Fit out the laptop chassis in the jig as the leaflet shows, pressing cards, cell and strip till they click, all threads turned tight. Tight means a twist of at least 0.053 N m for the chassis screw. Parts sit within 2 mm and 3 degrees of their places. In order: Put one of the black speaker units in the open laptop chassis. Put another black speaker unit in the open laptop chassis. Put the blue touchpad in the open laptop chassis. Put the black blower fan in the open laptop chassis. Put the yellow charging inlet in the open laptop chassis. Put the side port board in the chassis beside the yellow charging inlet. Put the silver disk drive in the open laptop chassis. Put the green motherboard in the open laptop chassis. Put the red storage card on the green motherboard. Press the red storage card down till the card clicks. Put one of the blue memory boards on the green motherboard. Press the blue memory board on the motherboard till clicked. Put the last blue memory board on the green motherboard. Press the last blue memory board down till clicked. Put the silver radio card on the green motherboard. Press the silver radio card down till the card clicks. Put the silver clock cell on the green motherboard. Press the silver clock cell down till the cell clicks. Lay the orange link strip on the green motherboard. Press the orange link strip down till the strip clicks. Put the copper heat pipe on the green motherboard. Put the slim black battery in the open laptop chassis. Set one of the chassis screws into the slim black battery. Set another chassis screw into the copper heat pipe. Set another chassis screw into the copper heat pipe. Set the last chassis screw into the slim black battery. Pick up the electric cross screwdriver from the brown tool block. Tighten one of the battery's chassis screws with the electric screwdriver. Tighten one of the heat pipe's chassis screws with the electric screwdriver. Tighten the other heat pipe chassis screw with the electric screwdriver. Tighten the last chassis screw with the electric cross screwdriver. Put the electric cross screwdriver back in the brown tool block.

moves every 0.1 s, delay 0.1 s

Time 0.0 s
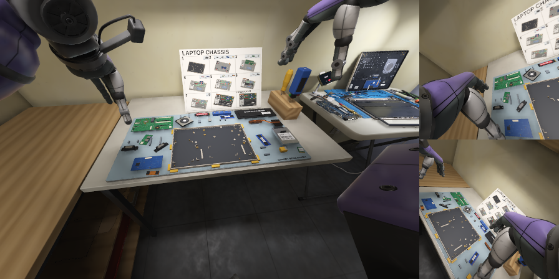C543 R552523330500600500447500585096t515488623i521606624m504606625r487607622e612492255 L445546327500600500553500415096t515512623i521394624m504394625r487393622e409520252 E468543

hold
B504499495
B513495483
B525490467
B536486451
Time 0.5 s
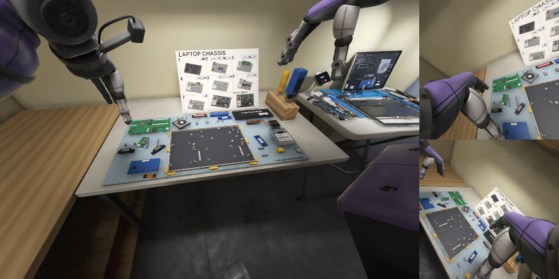C543 R553523331500600501448500586096t515488623i521606624m504606625r487607622e612492256 L447546329500600501552500414096t515512623i521394624m504394625r487393622e409520253 E468543

B545482439
B551479431
B554477427
B552478429
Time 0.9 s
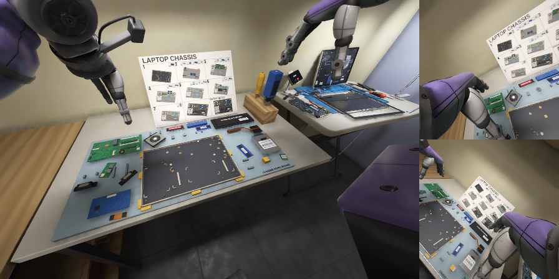C543 R555523335500600500450500586096t515488623i521606624m504606625r487607622e613492258 L449546334500600500550500414096t515512623i521394624m504394625r487393622e410520255 E468543

B549480435
B540484446
B530488459
B518493475
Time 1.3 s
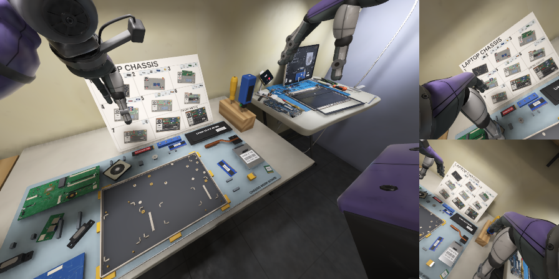C543 R555521332500600500449500586096t515488623i521606624m504606625r487607622e614490255 L449544331500600500551500414096t515512623i521394624m504394625r487393622e411518253 E468543

hold
hold
hold
hold
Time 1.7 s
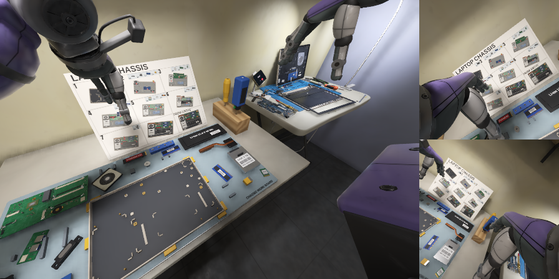C544 R552523330500600500447500585096t515488623i521606624m504606625r487607622e613492255 L446546326500600500553500415096t515512623i521394624m504394625r487393622e410519252 E468543

hold
hold
hold
hold
R500497500e502502503 L500497500e501503502
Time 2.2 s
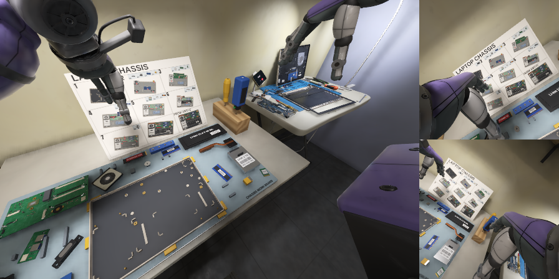C543 R551523332500600500447500585096t515488623i521606624m504606625r487607622e611492257 L444546329500600500553500415096t515512623i521394624m504394625r487393622e408520254 E468543

R500491500e505502507 L500490500e504506504
R501483499e507498509 L501482500e506503505
R501477499e506493510 L501476500e508497504
R500473500501500500500e504490510 L500473500e508493504
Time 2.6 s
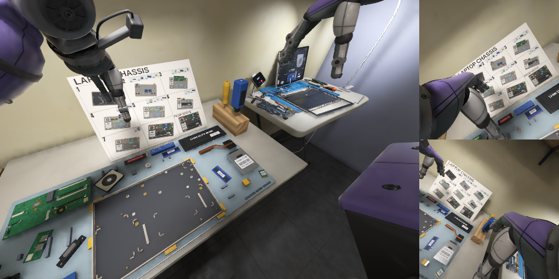C544 R552520333500600500447500585096t515488623i521606624m504606625r487607622e615495260 L446543330500600500553500415096t515512623i521394624m504394625r487393622e411524256 E468543

R499476500e503488508 L500476500e507492503
R500479500e503487506 L500480500501500501500e506491502
R500479500e503485506 L500479500e506488501
R500478500e502484506 L500478500e506487501
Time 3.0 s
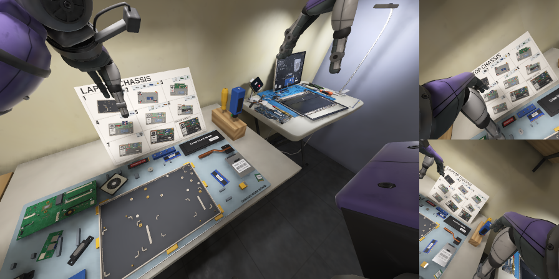C543 R553523332500600501448499585096t515488623i521606624m504606625r487607622e616503263 L446546329499600501552501415096t515512623i521394624m504394625r487393622e414533257 E468543

R500478500e502485506 L500478500e507487501
R500478500e502484506 L500478500e507487501
R500478500e502484506 L500478500e508487501
R500478500e502484507 L500479500e509488502
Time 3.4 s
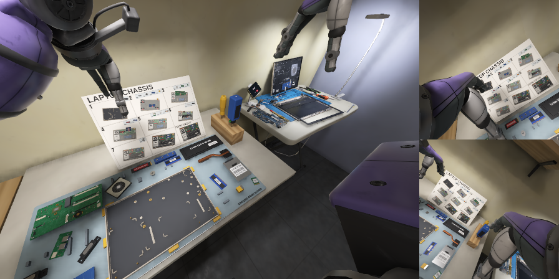C543 R551518336500600501447499585096t515488623i521606624m504606625r487607622e615500270 L444541333499600501553501415096t515512623i521394624m504394625r487393622e415531261 E468543

R499482501e502485507 L500483500499500500500e509491501
R499489501499500500500e502490507 L500490501e509497501
R499497501e501498506 L500499501e507505502
hold
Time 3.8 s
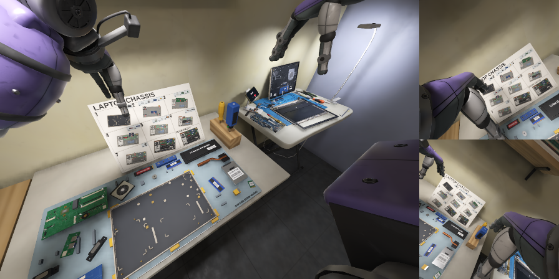C543 R550522335500600500447500585096t515488623i521606624m504606625r487607622e616505271 L444545332500600500553500415096t515512623i521394624m504394625r487393622e419538260 E468543

hold
hold
hold
R500500500 L493503491500501499500e488500491
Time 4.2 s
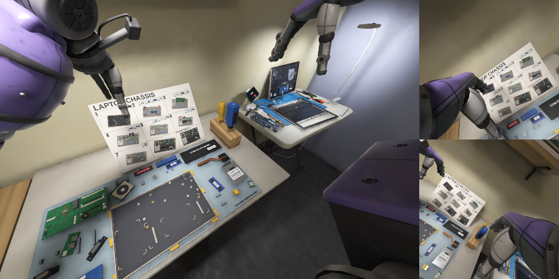C543 R550522335500600500447500585096t515488623i521606624m504606625r487607622e616505272 L444546332500600500553500415096t515512623i521394624m504394625r487393622e419540260 E468543

L486508481500502499500e476502481
L477513471500504500500e464502468
L472517464500505500500e457498457
L469518460500505500500e455495448
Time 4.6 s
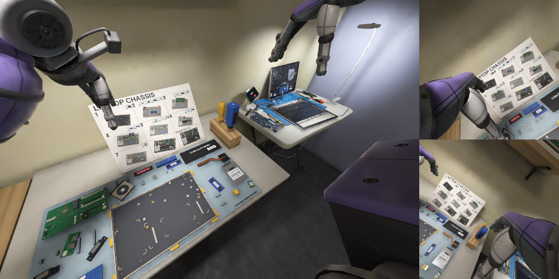C543 R550522335500600500447500585096t515488623i521606624m504606625r487607622e616505272 L437550323500600501549501413096t515512623i521394624m504394625r487393622e411541253 E468543

L469519459499505499500e462501447
L469519458499506499500
L469519458499506499500
L468520458499506500500
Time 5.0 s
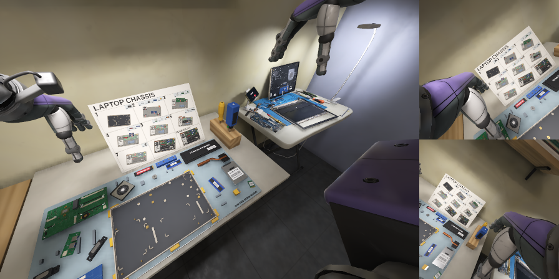C543 R550522335500600500447500585096t515488623i521606624m504606625r487607622e616505272 L424558306500600500542500409096t515512623i521394624m504394625r487393622e395541231 E468543

L468520458500505500500
L469520459500505500500
L468519458499505500500
L469519459499506500500
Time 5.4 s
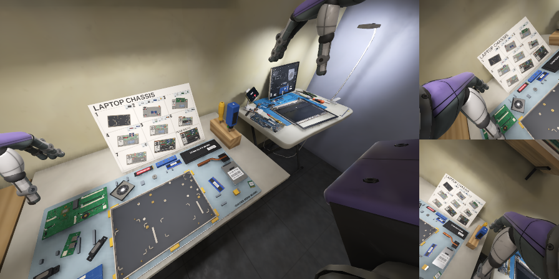C543 R550522335500600500447500585096t515488623i521606624m504606625r487607622e616505272 L411566288500600501535501406096t515512623i521394624m504394625r487393622e388546206 E468543

L469519459500506499500
L469519459500505499500
L468519459500505500500
L469519460500505500500
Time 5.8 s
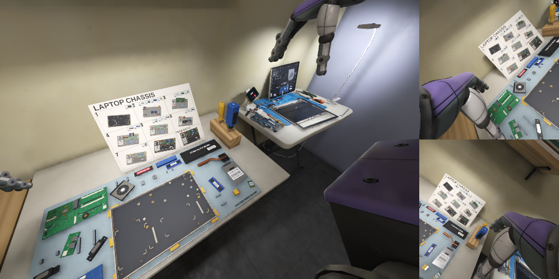C543 R550522335500600500447500585096t515488623i521606624m504606625r487607622e616505272 L398574271501600500527500404096t515512623i521394624m504394625r487393622e389541178 E468543

L471518462500505500500
L476514469500504500500
L483510478
L491506488
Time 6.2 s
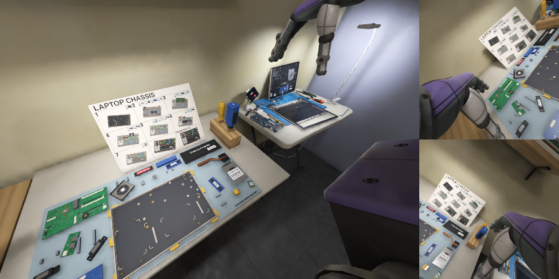C543 R550522335500600500447500585096t515488623i521606624m504606625r487607622e616505272 L387581257500600501520500402096t515512623i521394624m504394625r487393622e395529159 E468543

hold
hold
hold
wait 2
R498507505
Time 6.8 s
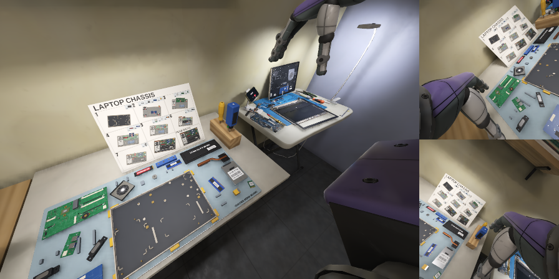C543 R550522335500600500447500585096t515488623i521606624m504606625r487607622e616505272 L386582255500600500521500402096t515512623i521394624m504394625r487393622e397526157 E468543

R493524514500498499500
R486547524500495499500e497513518
R478570529500491498500e496519524
R472586524501487498500
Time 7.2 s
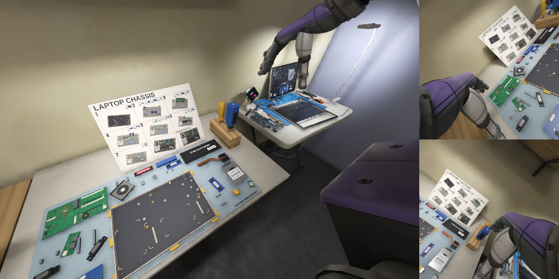C543 R546536342501600500443501582096t515488623i521606624m504606625r487607622e615508276 L386582255500600500521500402096t515512623i521394624m504394625r487393622e397526157 E468543

R467594512501485499500
R466590499500484501500
R470574489500485502500
R479550487500489502500
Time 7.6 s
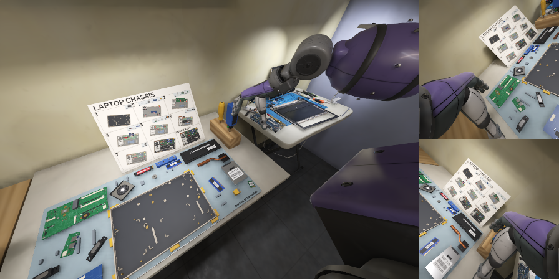C543 R533572345502600499427502568096t515488623i521606624m504606625r487607622e612519287 L386582255500600500521500402096t515512623i521394624m504394625r487393622e397526157 E468543

R490525491500494502500
hold
hold
hold
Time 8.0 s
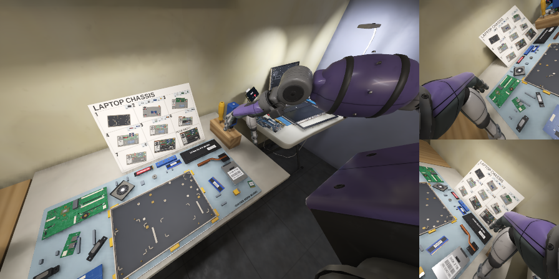C543 R529582342500600500422500562096t515488623i521606624m504606625r487607622e611523290 L386582255500600500521500402096t515512623i521394624m504394625r487393622e397526157 E468543

R499500500 E509505
E532517
E565534
E593549
E605555
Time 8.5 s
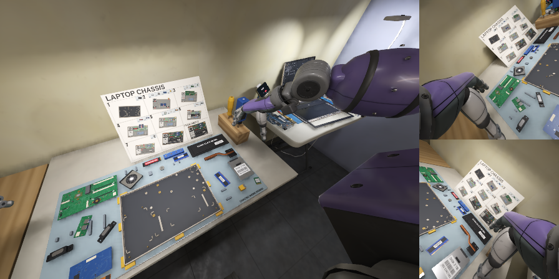C546 R535580340500600500426500567096t515488623i521606624m504606625r487607622e614521283 L387580262500600500514500401096t515512623i521394624m504394625r487393622e391524164 E474546

E595550
E566535
hold
hold
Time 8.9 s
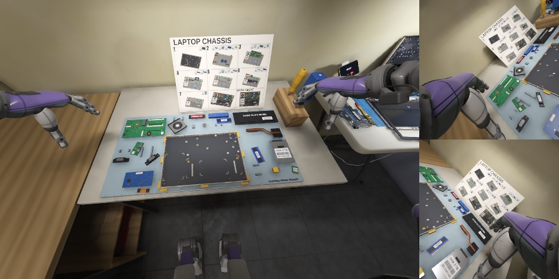C557 R577578322500600500459500591096t515488623i521606624m504606625r487607622e627518237 L410577309500600500474500404096t515512623i521394624m504394625r487393622e375521217 E497558

hold
hold
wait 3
Li499500500m500504500
Li498500500m500524497r500516501
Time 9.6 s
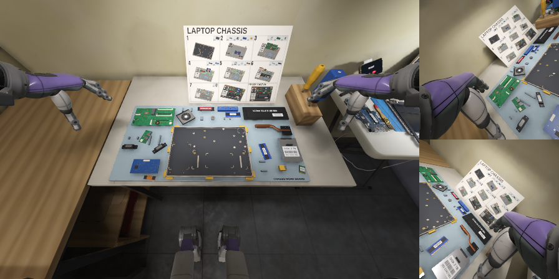C560 R582577318500600500467500594096t515488623i521606624m504606625r487607622e625518229 L415577319500600500465500406096t515512623i521394624m504394625r487393622e372521230 E500560

Li496500500m501551480r500544493
Li495500500m502556456r502563465
Lm502536456r503550448
Lm501514472r502522456
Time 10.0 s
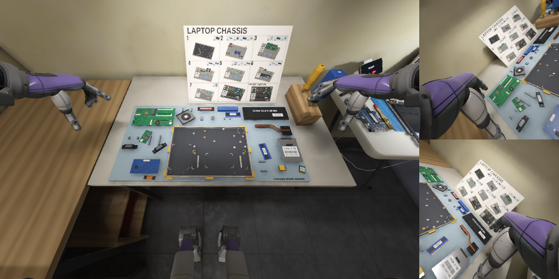C560 R582577318500600500467500594096t515488623i521606624m504606625r487607622e625518229 L415577319500600500465500406074t515512623i517395624m505451595r488449603e372521230 E500560

Lr501504479
Lm500501495r500501493
L500500500500501500500r500500495
R500501500 L500502500
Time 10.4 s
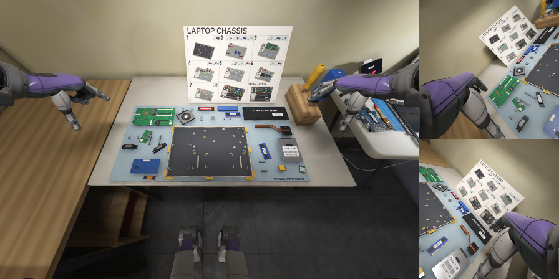C560 R582577318500600500467500594096t515488623i521606624m504606625r487607622e625518229 L415577319500600500465500406071t515512623i515396624m506456577r490461569e372521230 E500560

Re501499501 L500502500499500500500e500497502
Re501496501 Le500493502
Re501493502 L500499501e500490502
R500502500e500493502 L500501500500500500500e500491501
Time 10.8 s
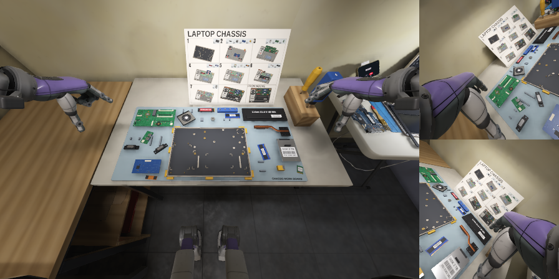C560 R582574317500600500466500594096t515488623i521606624m504606625r487607622e626514230 L415574317500600499466500406071t515512623i515396624m506456575r490460566e373516229 E500560

R500499500e500494501 L500499500e500492501
Le500495500
hold
hold
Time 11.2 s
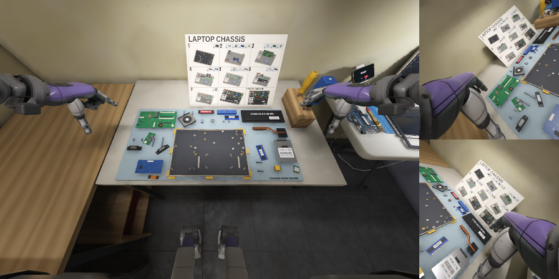C560 R581586321500600500466500594096t515488623i521606624m504606625r487607622e625524234 L414587320500600500466500406071t515512623i515396624m506456575r490460566e372526232 E500560

R500500500
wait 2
L501505500500501500500t500495501i500505501
L501510499500502500500t500489501i500511501
L502516498500505499500t500488501i500512500
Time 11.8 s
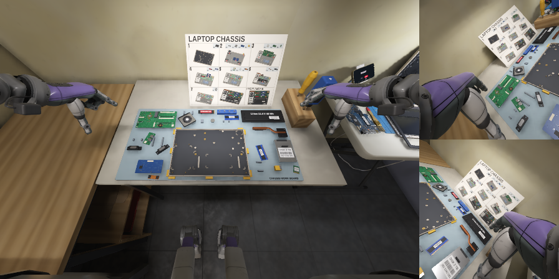C560 R581586321500600500466500594096t515488623i521606624m504606625r487607622e625524234 L414587320500600500466500406069t515511623i515398625m506456575r490460566e372526232 E500560

L502518497500509499500t500489499
L502520497499514499500t500490494i500508491
L503521497499517499500t500488487i500511484
L503520498499519498500t501488484i501511484
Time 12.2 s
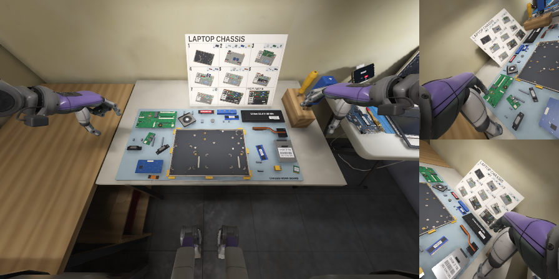C560 R581586321500600500466500594096t515488623i521606624m504606625r487607622e625524234 L415594319501600499454500411047t515496623i515412624m506456575r490460566e372528234 E500560

L503520498499521498500t500495491i500503493
L502519498499522498500t500497495i500501498
L502518498499522498500t499494499i500504500m500500498r500500499
L502517499499522499500t500499498i500501498m500500499r501500500
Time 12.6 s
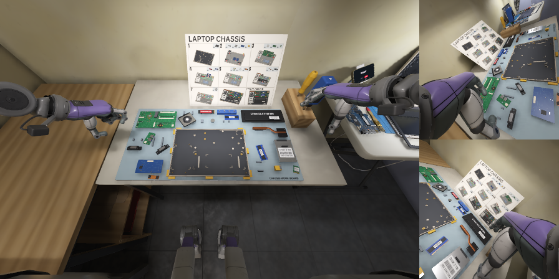C560 R581586321500600500466500594096t515488623i521606624m504606625r487607622e625524234 L416603318504600496430500428032t516486609i516421610m506456575r490460566e373534238 E500560

L502517499498523499500t500495499i500504499r500500499
L502517498498522499500t501488497i502511496m500500497r500500497
L503518498498522499500t500498498i500502498m500500501r500500501
L503519498498522500500t500504499i499496499
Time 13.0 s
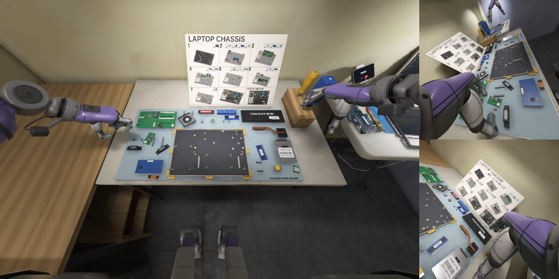C560 R581586321500600500466500594096t515488623i521606624m504606625r487607622e625524234 L417610317504600493411500454023t516480607i516427608m506456573r490460565e375542244 E500560

L502519498498521500500i499492501e510516520
L502520498498520500500
L503521499498518500500
L503523498498515500500
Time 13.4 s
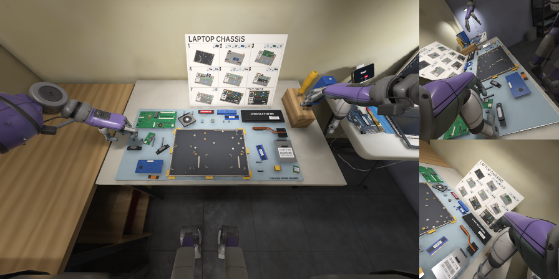C560 R581586321500600500466500594096t515488623i521606624m504606625r487607622e625524234 L418618316502599489401500483028t516483607i516423607m506456574r490460566e379549252 E500560

L502522498499511500500
L501518499
L500515499500502501500
L500509500
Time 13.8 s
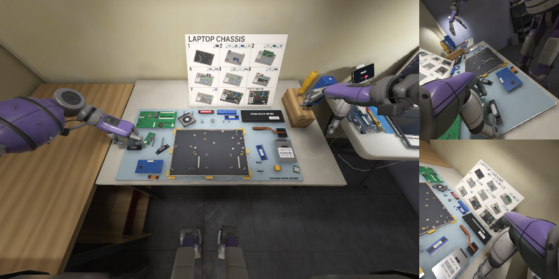C560 R581587321500600500466500594096t515488623i521606624m504606625r487607622e625524234 L419627316501599487400501499029t516483607i516423607m506456574r490460566e383556258 E500560

hold
hold
hold
hold
L500505500
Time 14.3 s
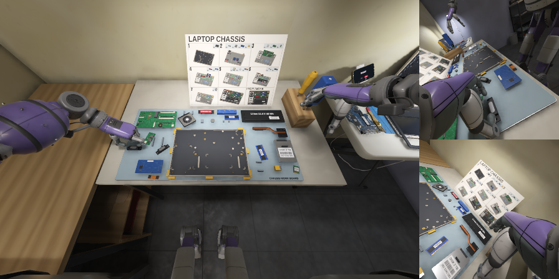C560 R581587321500600500466500594096t515488623i521606624m504606625r487607622e625524234 L419629316500599487400500500029t516483607i516423607m506456574r490460566e384557258 E500560

L500509500
L500510500
L500507500
L500504500
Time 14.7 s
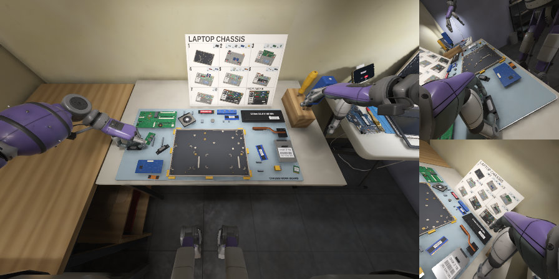C560 R581587321500600500466500594096t515488623i521606624m504606625r487607622e625524234 L419632316500599487400500500029t516483607i516423607m506456574r490460566e385558259 E500560

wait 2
Lt500498500i500503500
Lt501492500i501508501
Lt501495500i500501500
Lt500496499i500503499m500500498r500500498
